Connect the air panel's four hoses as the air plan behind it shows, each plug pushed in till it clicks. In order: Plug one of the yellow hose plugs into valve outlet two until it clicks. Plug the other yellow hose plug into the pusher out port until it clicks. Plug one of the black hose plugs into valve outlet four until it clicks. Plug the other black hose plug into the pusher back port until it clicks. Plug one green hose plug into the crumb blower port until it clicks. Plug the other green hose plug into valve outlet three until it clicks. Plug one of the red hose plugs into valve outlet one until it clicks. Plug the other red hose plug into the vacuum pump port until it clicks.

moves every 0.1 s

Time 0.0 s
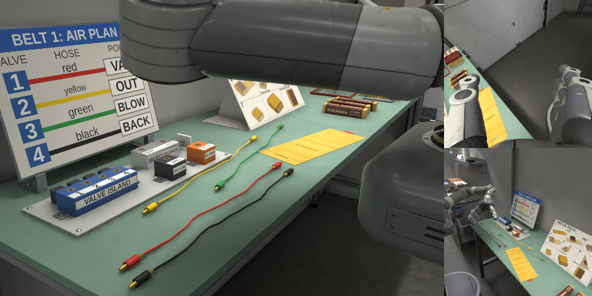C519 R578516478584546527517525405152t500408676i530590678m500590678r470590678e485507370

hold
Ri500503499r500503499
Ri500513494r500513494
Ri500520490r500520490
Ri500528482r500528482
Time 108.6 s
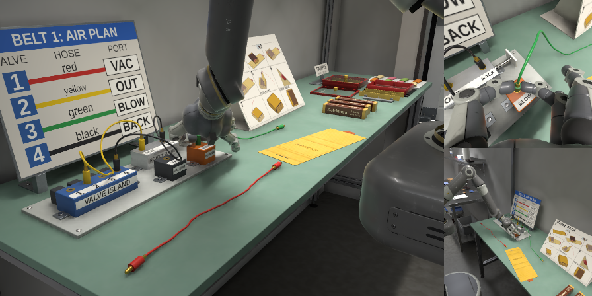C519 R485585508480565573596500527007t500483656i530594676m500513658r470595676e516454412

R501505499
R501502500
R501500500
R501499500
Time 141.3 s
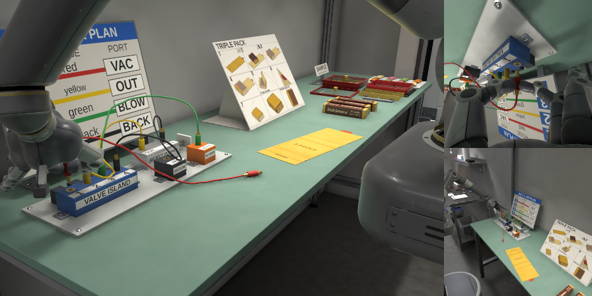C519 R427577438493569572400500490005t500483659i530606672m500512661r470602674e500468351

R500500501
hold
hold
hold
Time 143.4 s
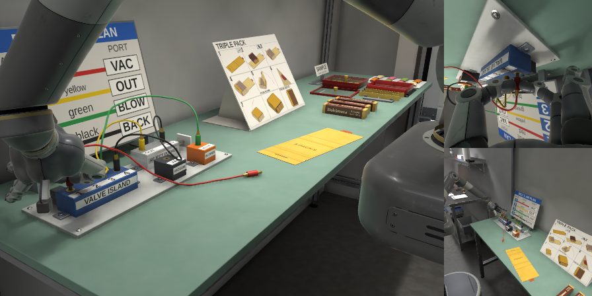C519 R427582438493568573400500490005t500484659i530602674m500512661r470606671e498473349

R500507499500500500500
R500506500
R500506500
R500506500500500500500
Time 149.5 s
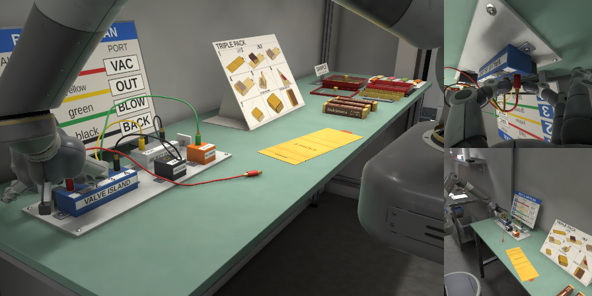C519 R426584440493567574400500490021t500476657i530613667m500520660r470606671e497475350

Ri500508494r500515489
R501501500i500508493r500513490
R501502499i500510491r500510492
Rt500500501
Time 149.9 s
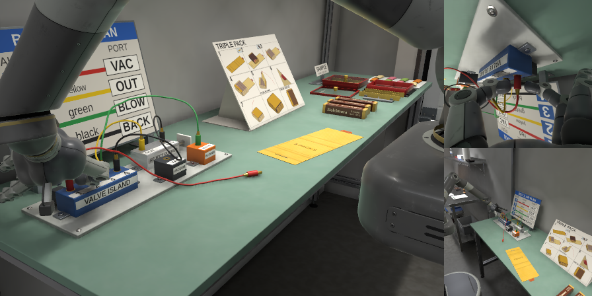C519 R427584440493567574400500490023t500476657i530619662m500522660r470622659e497475350

R500501500i500505496
Ri500503497
Ri500505496r500501499
R501495497
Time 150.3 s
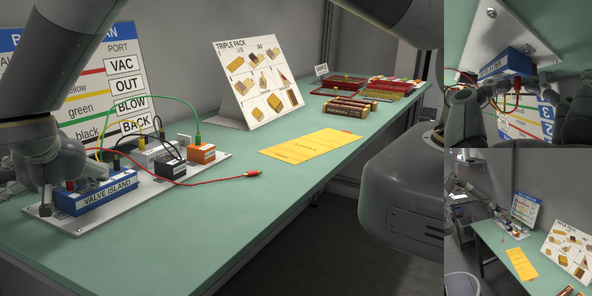C519 R427584440493567574400500490023t500476658i530623659m500522660r470624658e497475350

R501487491i500502498
R503478484498501500500
R506471479496502500500
R516470482493505500500
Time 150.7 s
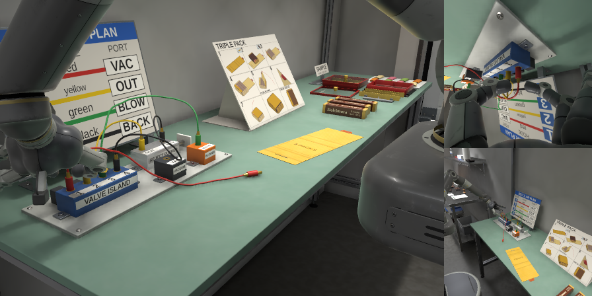C519 R428576434493569572400499491023t500476658i530624657m500522660r470625657e502467348

R532476489488509500500
R542482496484512500500
R545486501482512501500
R544489503482513502500
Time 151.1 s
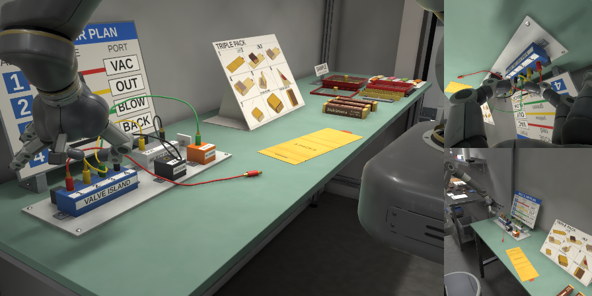C519 R444567430501583556400497506023t500476658i530625657m500522660r470625657e513448358

R544490504483514503500
R544491505483515504500
R545492507484515505500
R546494510486516505500
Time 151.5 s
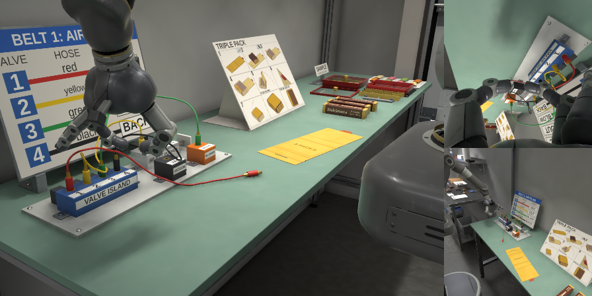C519 R463564431504594534404494528023t500476658i530625657m500522660r470625657e527435371

R547494512489517505500
R547495514492518505500
R548496516495519504500
R546498519499519502500
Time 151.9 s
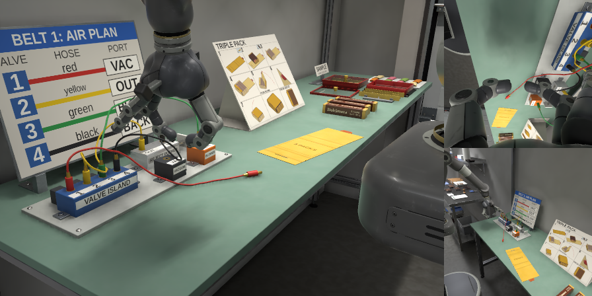C519 R484562437504598522416491553023t500476658i530625657m500522660r470625657e540427379

R544499521502519500500
R542500522505518497500
R539502524507518495500
R534504527509518493500e481509492
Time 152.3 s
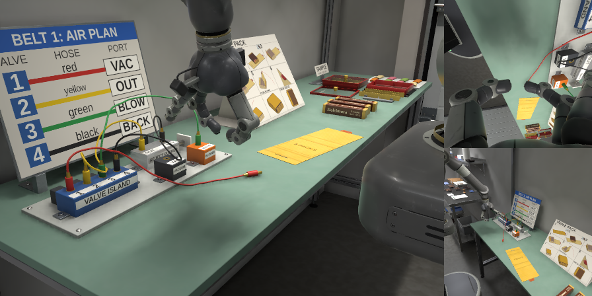C519 R503562447512596525433489574023t500476658i530625657m500522660r470625657e544426379

R530506530510517490500
R525510533510516489500
R520513536510515488500
R515517539509515488500e448537510
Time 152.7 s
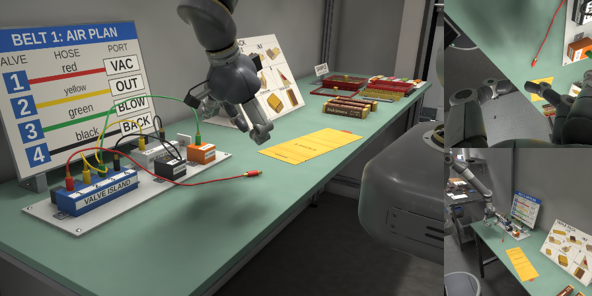C519 R515566461533589532452487587023t500476658i530625657m500522660r470625657e527435378

R508520540508514488500e450542520
R504523538507512488500e453546523
R502526532506511490500e459547521
R502526524504508493500e468542518
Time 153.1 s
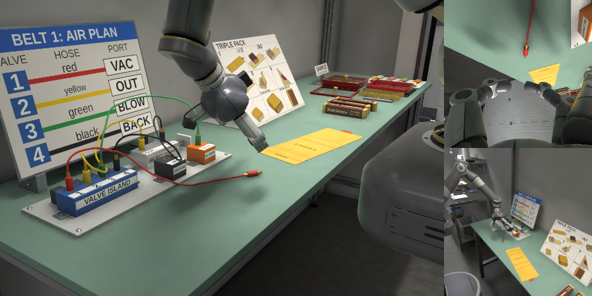C519 R519575477555578531469485594023t500476658i530625657m500522660r470625657e507454388

R501523516502504495500e479532514
R500518511502502498500
R500513506
R499508502
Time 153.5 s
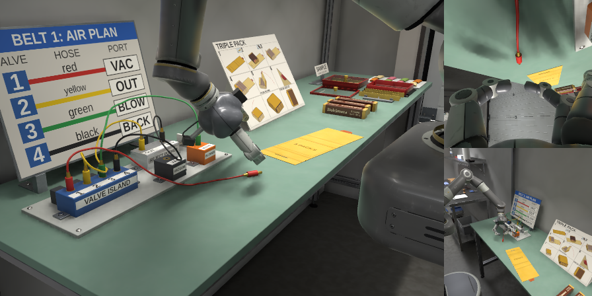C519 R519584482560574530473484595023t500476658i530625657m500522660r470625657e500465393

R500504501
R500502501
hold
hold
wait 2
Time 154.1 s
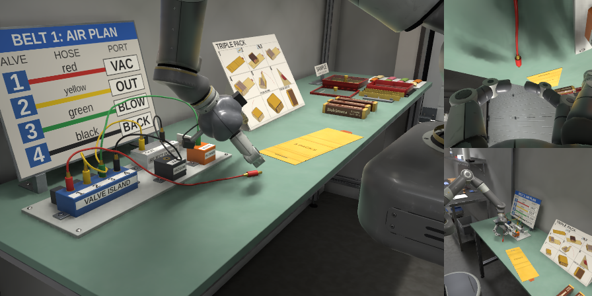C519 R519585483559575530472483595023t500476658i530625657m500522660r470625657e500466393

R500504501
R500509501
R500513502
R500515503
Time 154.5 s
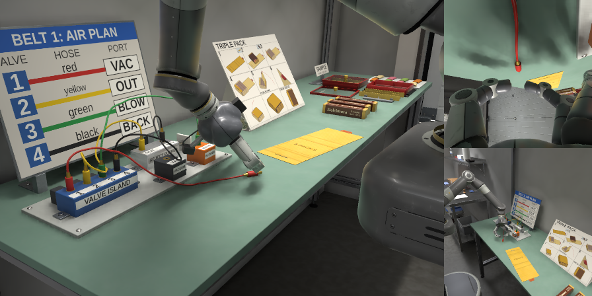C519 R519589483559574530472484595023t500476658i530625657m500522660r470625657e499468395

R499516503500499500500
R499516503
R499513502
R500510501
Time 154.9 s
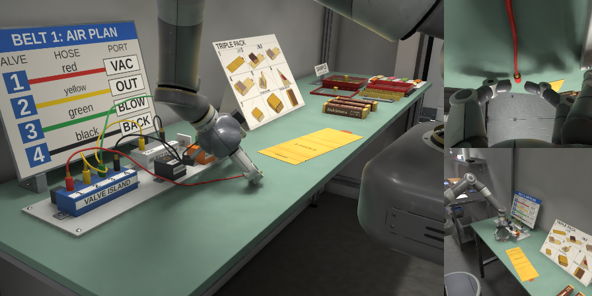C519 R518596485559574531471484594023t500476658i530625657m500522660r470625657e497473397

R500507501500500500500
R500505501
hold
hold
Rt500504500m500496500
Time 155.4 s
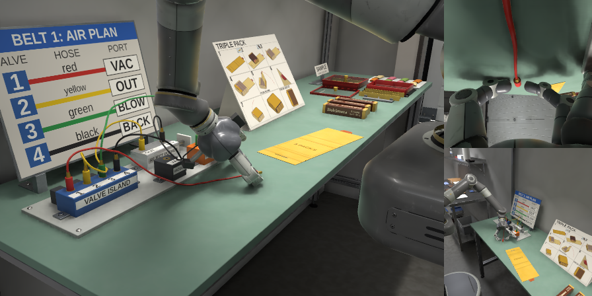C519 R519597485560574531471484594023t500476658i530625657m500522660r470625657e496475397

Rt500505500
Rm500496501
Rt500504500m500496500
Rt500503500m500495500
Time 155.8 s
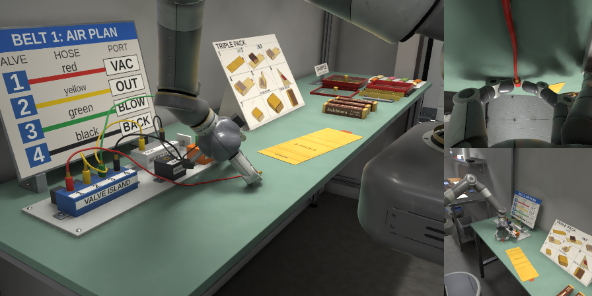C519 R518597485559574531471484594013t500481658i530625657m500517660r470625657e496475397

Rt500503500m500495500
Rt500504500m500495500
Rt500504500m500495500
Rt500499500m500499500
